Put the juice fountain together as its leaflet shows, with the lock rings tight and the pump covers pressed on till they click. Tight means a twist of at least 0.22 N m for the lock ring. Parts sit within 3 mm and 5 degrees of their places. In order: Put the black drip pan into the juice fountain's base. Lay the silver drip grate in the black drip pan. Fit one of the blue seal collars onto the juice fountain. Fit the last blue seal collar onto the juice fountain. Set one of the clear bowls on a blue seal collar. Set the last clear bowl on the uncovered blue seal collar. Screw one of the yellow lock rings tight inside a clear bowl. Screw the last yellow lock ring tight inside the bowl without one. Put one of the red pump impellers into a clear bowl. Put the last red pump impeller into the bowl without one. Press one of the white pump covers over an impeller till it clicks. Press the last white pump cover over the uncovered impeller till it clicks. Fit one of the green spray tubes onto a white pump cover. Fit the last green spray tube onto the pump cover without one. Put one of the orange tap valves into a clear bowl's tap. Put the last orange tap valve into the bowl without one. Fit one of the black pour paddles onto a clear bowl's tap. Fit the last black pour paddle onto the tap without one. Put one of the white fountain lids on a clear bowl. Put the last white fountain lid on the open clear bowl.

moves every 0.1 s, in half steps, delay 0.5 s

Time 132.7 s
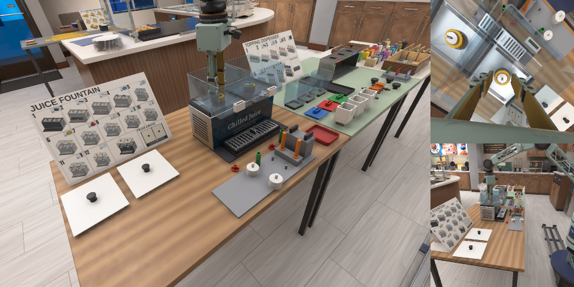C538 R497589444500600500474500403057e564464355

R500500500500420500500
R500500500500420500500
R500500500500422500500
R500500500500422500500
R500500500500420500500
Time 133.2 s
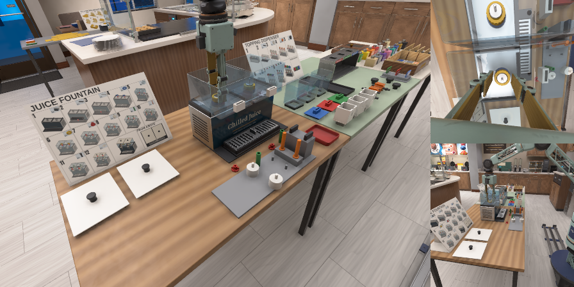C538 R497589444500600500549500413057e564464355

R500500500500420500500
R500500500500422500500
R500500500500422500500
R500500500500420500500
R500500500500420500500
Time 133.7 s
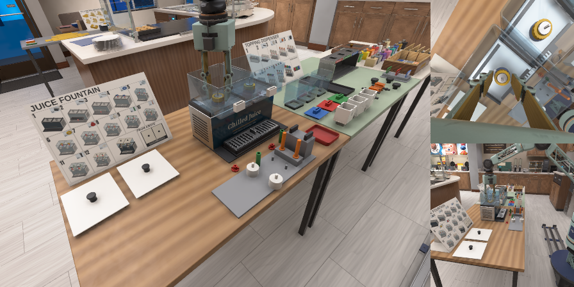C538 R497589444500600500596500472057e564464355

R500500500500422500500
R500500500500422500500
R500500500500420500500
R500500500500420500500
R500500500500420500500
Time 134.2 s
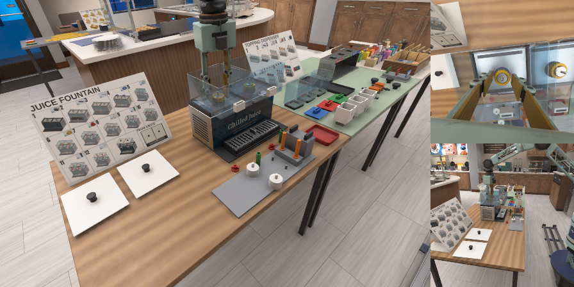C538 R497589444500600500592500540057e564464355

R500500500500420500500
R500500500500422500500
R500500500500422500500
R500500500500420500500
R500500500500420500500
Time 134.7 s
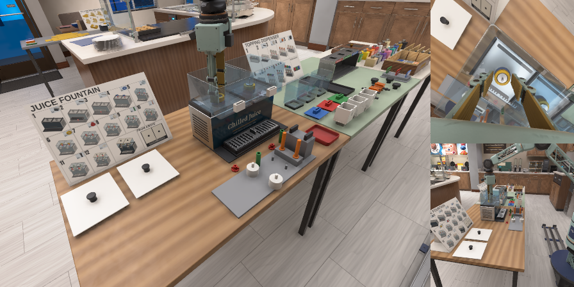C538 R497589444500600500530500595057e564464355

R500500500500420500500
R500500500500422500500
R500500500500422500500
R500500500500420500500
R500500500500420500500
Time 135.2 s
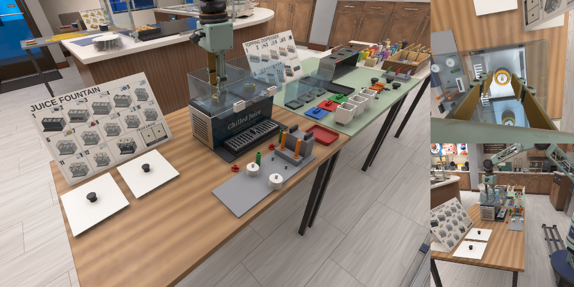C538 R497589444500600500454500589057e564464355

R500500500500420500500
R500500500500422500500
R500500500500422500500
R500500500500436500500
R500500500500468500500
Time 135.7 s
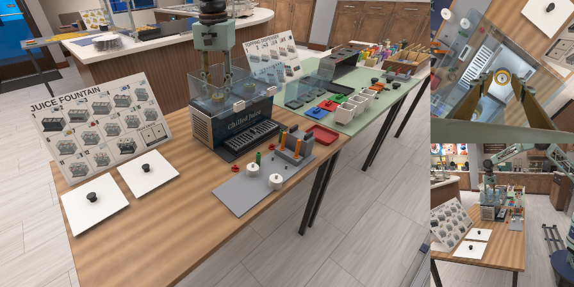C538 R497589444500600500405500532057e564464355

hold
hold
R500500500500502500478
hold
hold
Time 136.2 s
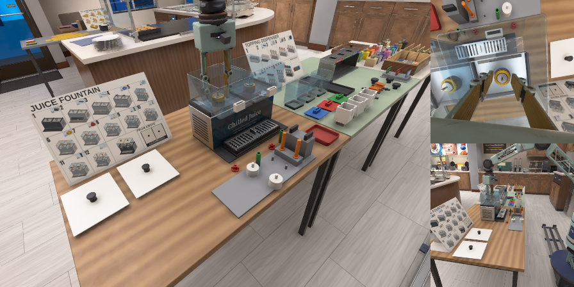C538 R497589444500600500408500460057e564464355

hold
hold
hold
R500500500500534500500
R500500500500568500500
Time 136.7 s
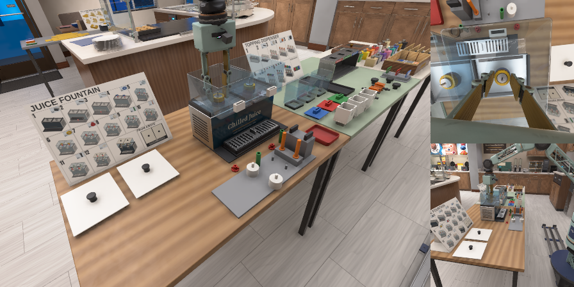C538 R497589444500600500409500458046e564464355

R500500500500580500500
R500500500500580500500
R500500500500578500500
R500500500500578500500
R500500500500580500500
R500500500500580500500
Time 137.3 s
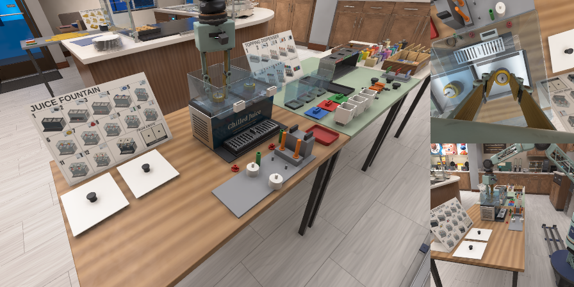C538 R497589444500600500402500482046e564464355

R500500500500580500500
R500500500500580500500
R500500500500580500500
R500500500500580500500
R500500500500580500500
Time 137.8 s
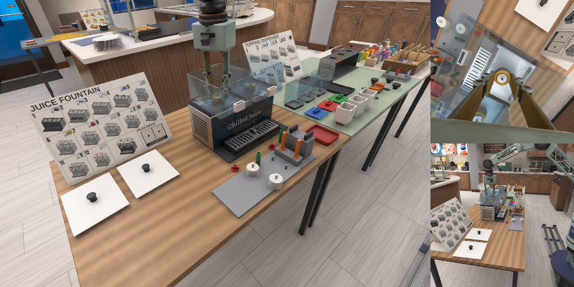C538 R497589444500600500417500556046e564464355

R500500500501580499500
R500500500500578500500
R500500500500578500500
R501500499500580500500
R500500500500580500500
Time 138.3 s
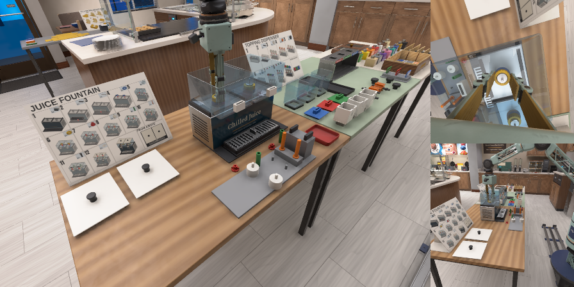C538 R497589444500600499481501598046e564464355

R500500500500580500500
R500500500500578500500
R500500500500580500500
R500500500500580500500
R500500500500580500500
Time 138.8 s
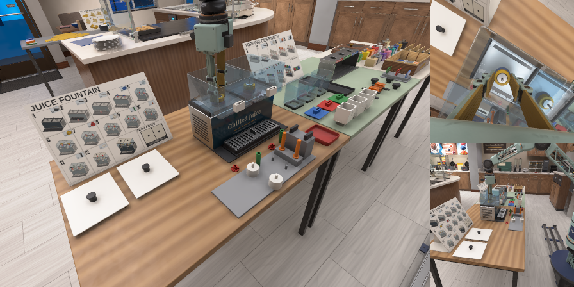C538 R497589444500600500555500584046e564464355

R500500500500578500500
R500500500500578500500
R500500500500580500500
R500500500500580500500
R500500500500580500500
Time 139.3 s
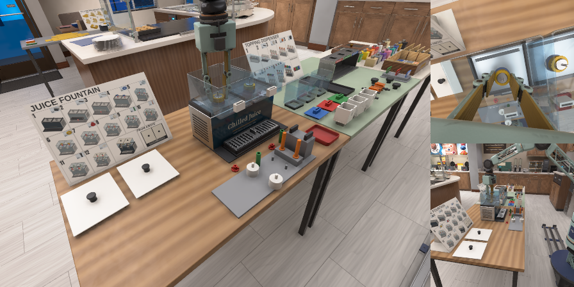C538 R497589444500600500598500521046e564464355

R500500500500580500500
R500500500500580500500
R500500500500580500500
R500500500500578500500
R500500500500578500500
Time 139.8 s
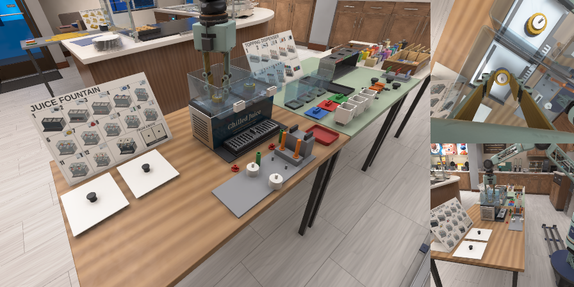C538 R497589444500600500585500447046e564463355

R500500500500580500500
R500500500499580501500
R500500500499580501500
R500500500500580500500
R500500500500568500511
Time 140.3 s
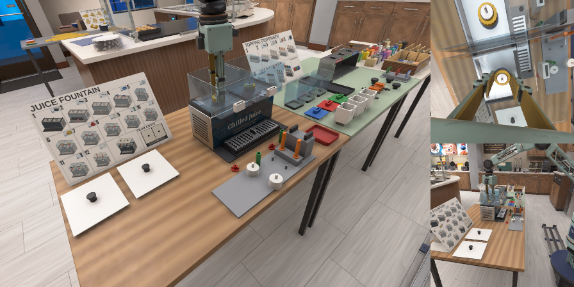C538 R497590444500600501524501403046e564464355

R500500500500538500500
hold
hold
R500500500499488501500
R500500500500458500500
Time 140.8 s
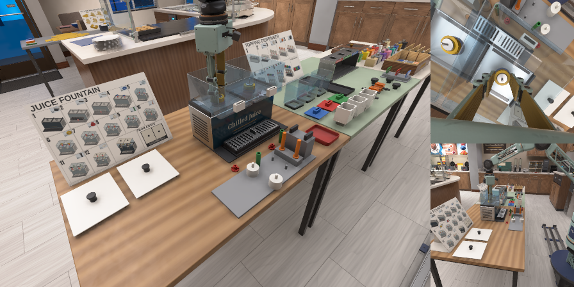C538 R497590444500600501448501414046e564464355

R500500500500432500500
R499500499500422500500
R501500501500420500500
R500500500500420500500
R500500500500420500500
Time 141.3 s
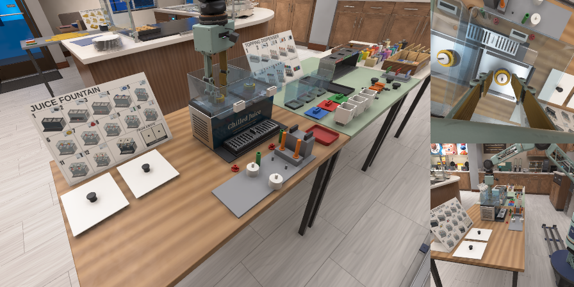C538 R497590444500600500435500424057e564464355

R500500500500420500500
R500500500500420500500
R500500500500420500500
R500500500500422500500
R500500500500422500500
